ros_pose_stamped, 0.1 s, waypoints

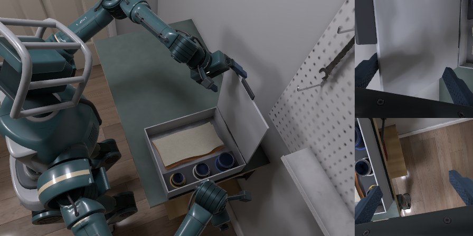R 407 -386 207, 26 1 -97, 0 -100 -1, 110. L 573 -63 341, 69 -27 -67, -62 25 -74, 101. Base. Camera 164 -510 1119, 24 42 -87, 93 -36 7
right_pose: {position: {x: 0.4067, y: -0.3861, z: 0.2066}, orientation: {x: -0.992, y: 0.002, z: -0.130, w: 0.004}}
right_gripper: {position: 0.1100}
left_pose: {position: {x: 0.5727, y: -0.0628, z: 0.3411}, orientation: {x: -0.511, y: 0.757, z: -0.334, w: 0.233}}
left_gripper: {position: 0.1005}
base: {forward: 0.0000, left: 0.0000, turn_left: 0.000}

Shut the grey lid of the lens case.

right_pose: {position: {x: 0.4063, y: -0.3853, z: 0.2066}, orientation: {x: -0.991, y: 0.002, z: -0.130, w: 0.004}}
left_pose: {position: {x: 0.5028, y: -0.0888, z: 0.3396}, orientation: {x: -0.513, y: 0.757, z: -0.334, w: 0.229}}
left_gripper: {position: 0.0996}
base: {forward: 0.0000, left: 0.0005, turn_left: 0.000}
